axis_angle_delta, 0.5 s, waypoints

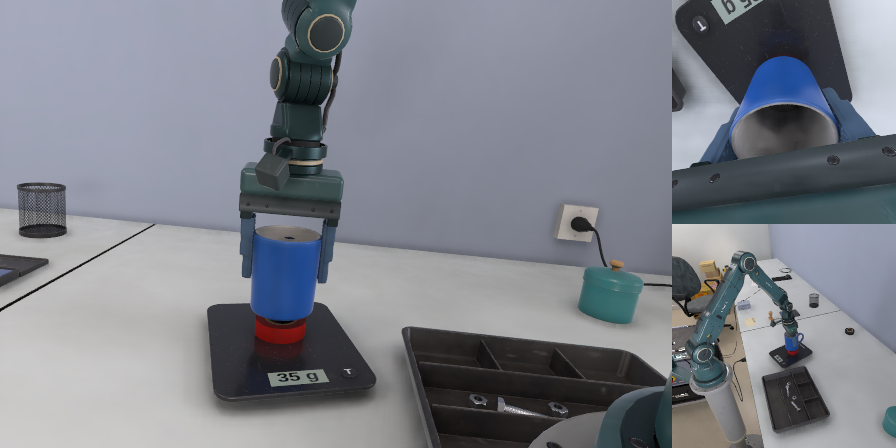R 432 -167 102, 6 -6 -100, 66 75 0, 78. Camera 48 166 273, 67 -72 -21, -71 -69 11

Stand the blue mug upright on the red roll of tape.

position: 0.1 -0.1 -1.3; gripper: 6.6
